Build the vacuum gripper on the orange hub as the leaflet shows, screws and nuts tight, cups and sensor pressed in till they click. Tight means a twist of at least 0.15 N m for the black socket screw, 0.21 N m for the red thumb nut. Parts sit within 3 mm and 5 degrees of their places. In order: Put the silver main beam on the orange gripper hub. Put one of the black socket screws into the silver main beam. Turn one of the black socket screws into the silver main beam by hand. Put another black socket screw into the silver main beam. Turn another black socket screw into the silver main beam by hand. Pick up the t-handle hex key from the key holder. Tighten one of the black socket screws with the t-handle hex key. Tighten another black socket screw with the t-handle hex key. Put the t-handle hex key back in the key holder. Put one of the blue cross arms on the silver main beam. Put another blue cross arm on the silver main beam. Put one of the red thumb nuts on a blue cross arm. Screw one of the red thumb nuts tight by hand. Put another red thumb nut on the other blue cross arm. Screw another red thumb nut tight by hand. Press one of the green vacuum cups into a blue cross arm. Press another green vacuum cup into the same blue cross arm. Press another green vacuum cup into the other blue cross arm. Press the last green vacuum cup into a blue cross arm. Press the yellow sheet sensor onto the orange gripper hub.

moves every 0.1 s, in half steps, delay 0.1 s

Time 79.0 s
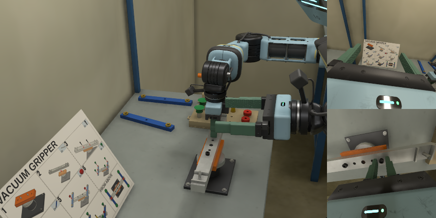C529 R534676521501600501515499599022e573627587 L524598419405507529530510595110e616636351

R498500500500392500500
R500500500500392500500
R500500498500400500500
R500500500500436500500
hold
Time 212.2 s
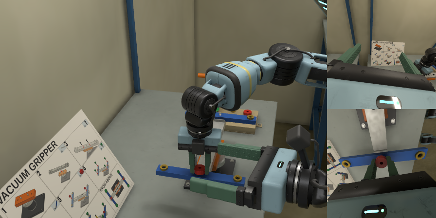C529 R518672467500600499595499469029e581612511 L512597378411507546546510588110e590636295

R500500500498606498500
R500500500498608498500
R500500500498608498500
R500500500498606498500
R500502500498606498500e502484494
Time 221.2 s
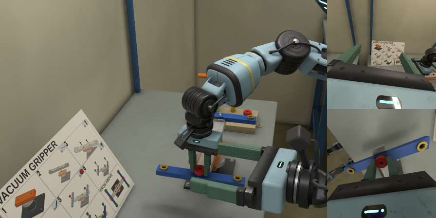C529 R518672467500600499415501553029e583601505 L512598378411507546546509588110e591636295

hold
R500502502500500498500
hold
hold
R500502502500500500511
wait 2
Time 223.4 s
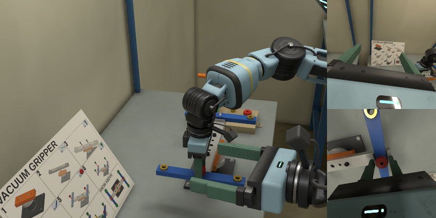C529 R518672467500600499483499401040e582608509 L512598378411507546546510588110e591636295

R498500500500394502500
R500500500500394502500
R500500500500394500500
R500500500502394500500
R500500498500394502500
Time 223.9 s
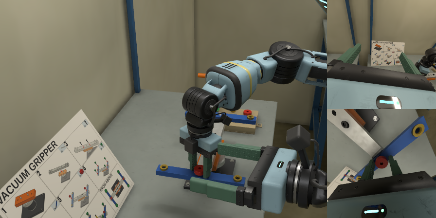C529 R518672468500600499574499432040e581612511 L512598378411507546546510588110e591636295

R500500498500392502500
R500500500500394500500e500504500
R500500500502394500500
R500500500502394502500
R500500500500394502500
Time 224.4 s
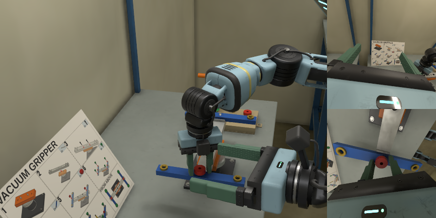C529 R518672467501600499597500526040e581614511 L512598378411507546546509588110e590636295

R500500502500394500500
R500500500502394500500
R500500498502394500500
R500500500500394500500
R500500500500396500500
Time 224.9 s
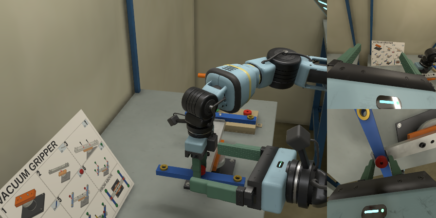C529 R518672467501600499530500595040e581616511 L512598378411507546546510588110e590636295

R500500502500430500500
R500500500500472500500
hold
hold
R500500500500500500460
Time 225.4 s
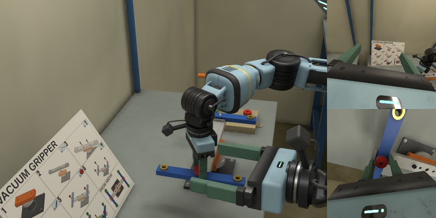C529 R518672468501600499479501598040e581617511 L512598378411507546546510588110e590636295

hold
hold
R500500500
R500500500500518500500e500490498
R500500500500562500500
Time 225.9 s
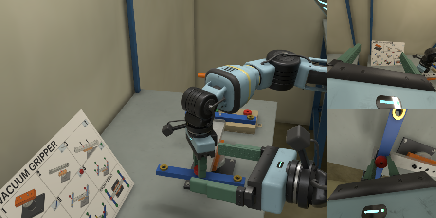C529 R518672467501600499479501598030e581617511 L512598378411507546546510588110e590636295

R500500500500596500500
R500500500500608500500
R500500500500610498500
R500500500498612498500
R500500500498612500500
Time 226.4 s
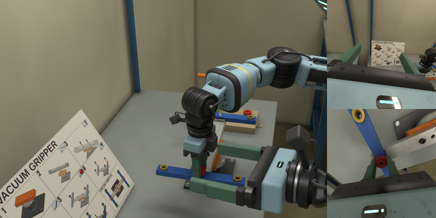C529 R518672467501600499557500582030e581615511 L512598378411507546546510588110e590636295

R500500500500610500500
R500500500498610500500
R500502500498610500500e500486498
R500502500498612498500
R500502500498612498500
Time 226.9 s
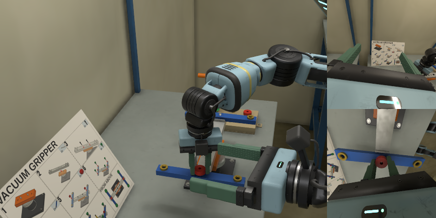C529 R518672467500600499600500492030e581613511 L512598378411507546546510588110e590636295

R500502500500610498500
R500502500500610498500
R500502500498610498500
R500502500498612498500
R500502500498600498500
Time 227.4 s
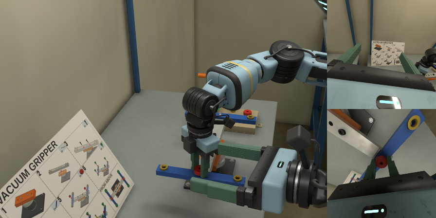C529 R518672467500600499544500410030e581610510 L512598378411507546546510588110e590636295

R500502500498570498500
R500502500498546498500
R500502502498536500500
R500502502498534500500
R500502502498536500500e500490498
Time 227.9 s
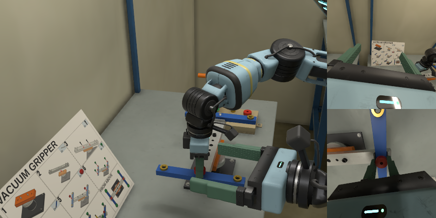C529 R518672467500600500482500402030e582609510 L512598378411507546546510588110e590636295

R500502502498536500500
R500502502498536500500
R500502502500536498500
R500502502500536498500
R500500502500534500500
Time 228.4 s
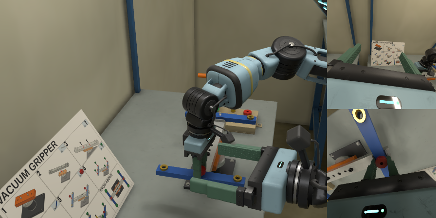C529 R518672467500600499451499413029e582607509 L512598378411507546546509588110e590636295

R500500502500536500500
R500500502500534500500
R500500502500524500500
R500500502500518500500
R500500500500494500500
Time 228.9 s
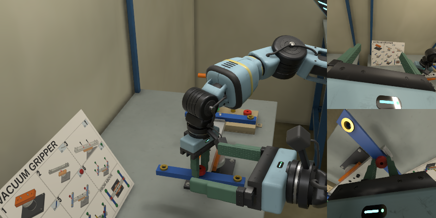C529 R518672467500600500429500429029e582606508 L512598378411507546546509588110e590636295

hold
hold
hold
hold
R500500500500498500515
hold
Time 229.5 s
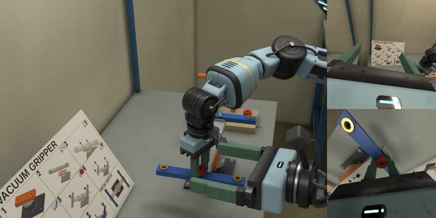C529 R518672467500600500430500428029e582606508 L512598378411507546546510588110e590636295

hold
R500500500
R500500500500498500500
hold
R500486500
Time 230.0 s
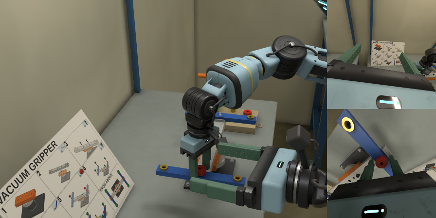C529 R518672467500600500431500428044e582606508 L512598378411507546546510588110e590636295

R502462502
R509446520500496500500
R524448549500490500500
R536460576500486500500
R542474590500484500500
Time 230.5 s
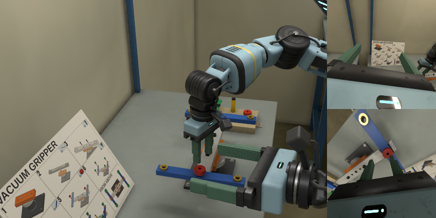C529 R521662474500600500435500424044e585601514 L512598377411507546546509588110e590636295

R545486594500484498500
R545492594500482498500
R545496594500480500500
R545500594500478500500e554496573
R545504594500478498500e555502567
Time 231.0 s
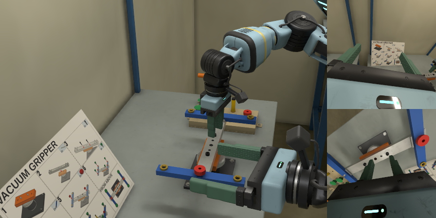C529 R533659500500600499449499414044e598597537 L512598378411507546546509588110e590636295

R545506594500478498500e557506563
R545508594500478498500
R545510594500478500500
R543512594500476500500
R543514594502476500500
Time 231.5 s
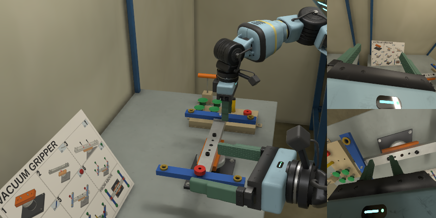C529 R546661526500600499468499405044e614599555 L512598378411507546546509588110e590636295

R543518592502476500500
R543520592500476498500e560520537
R543522592500478498500e559516531
R543522592500478500500
R543526592502478500500
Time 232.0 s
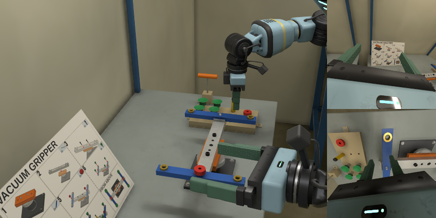C529 R558666551501600499490499400044e631605566 L512598378411507546546510588110e590636295

R544530590502478500500
R542534590500480500500
R540538588500480498500
R540544586502482498500
R538550582502484500500e528518507
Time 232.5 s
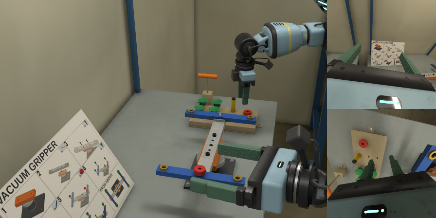C529 R570675576501600499510499401044e645613572 L512598378411507546546510588110e590636295

R533552570500486500500
R523550551500488500500
R516544533500492500500
R509532518502496500500
R504520508502498500500
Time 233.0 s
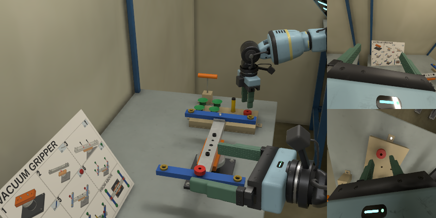C529 R577688590501600499521499402044e649618574 L512598378411507546546510588110e590636295

hold
hold
R500500500
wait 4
R502524496
R502544494500502502500
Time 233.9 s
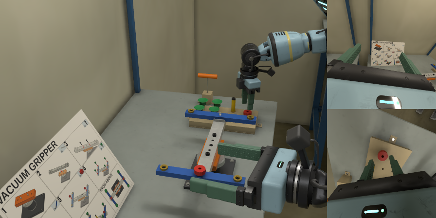C529 R577690591501600500521500402044e650619574 L512598378411507546546510588110e590636295

R502544496
R500530498
R500516498
hold
hold
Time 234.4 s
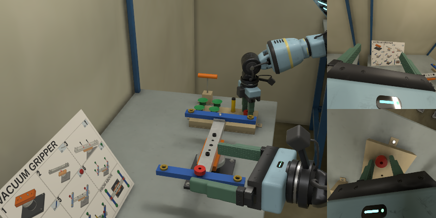C529 R577699590501600500521500402044e649622574 L512598378411507546546510588110e590636295

R500498500500500500460
R500500500500500500460
R498500500500500500460
hold
hold
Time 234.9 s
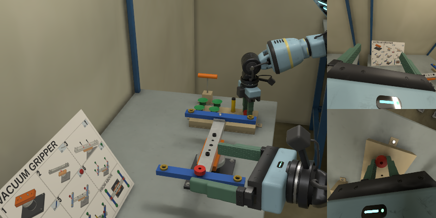C529 R577699590501600500521500402029e649622574 L512598378411507546546510588110e590636295

hold
R498472498500486500500
R494444492500470500500
R485430479500448498500
R476432467500428498500e482474497
R468442460500418498500e476472491
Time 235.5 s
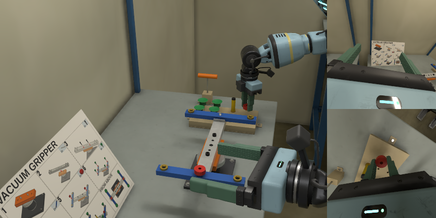C529 R576689588501600500542500409029e649620574 L512597378411507546546510588110e590636295

R466452458500416498500e472478493
R468460456500416498500e474486493
R466460458498416500500e474482491
R468466458498416500500
R466468458500418500500
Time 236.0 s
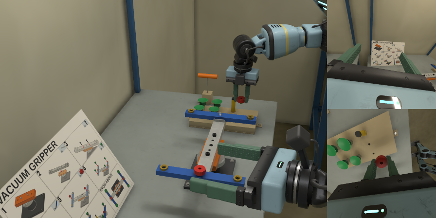C529 R567676577501600500594499466029e642614572 L512598378411507546546510588110e590636295

R466470456500418500500
R466474456500416498500
R464476454500416498500e461486484
R460476450500416500500e459484482
R459478448500416500500e457486480
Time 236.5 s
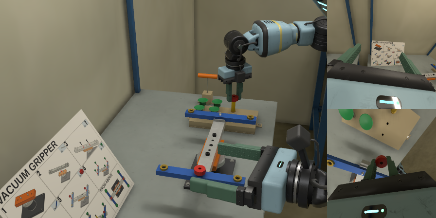C529 R557668565502600500591498542029e633610569 L512597378411507546546510588110e590636295

R457484446500420500500e455490478
R459494448500430500500
R464504452500442500500
R476510467500460500500
R485516481498476500500
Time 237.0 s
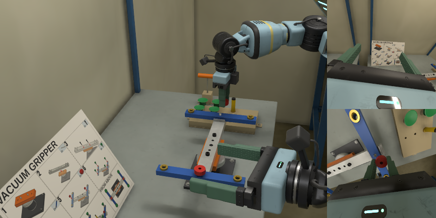C529 R546665551501600501542499591029e621609563 L512598378411507546546509588110e590636295

R492510494498488500500
R498504498
hold
hold
hold
hold
